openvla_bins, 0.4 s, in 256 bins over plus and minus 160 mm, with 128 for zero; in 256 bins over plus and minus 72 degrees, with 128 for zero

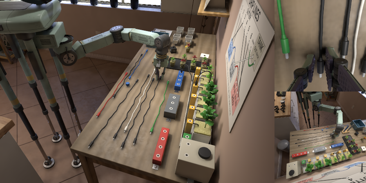R 147 -95 1226, 3 76 65, -95 -18 25, 18. Base. Camera 724, -1 -78 -63

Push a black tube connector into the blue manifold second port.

128 131 130 128 128 128 0 128 128 128
